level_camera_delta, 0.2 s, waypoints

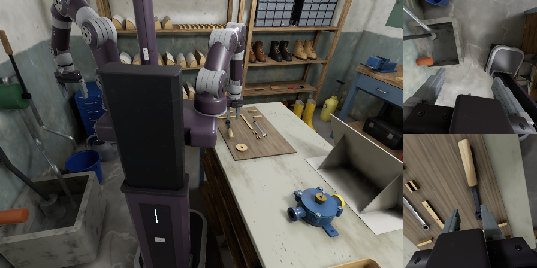R 199 628 1114, 2 100 -1, -100 2 3, 43. L -627 454 997, 0 100 0, 100 0 -8, 94. Base. Camera 716, 1 56 83, 100 -2 0

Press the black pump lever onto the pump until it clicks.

R484524514501494501500 L500500500 B500500500
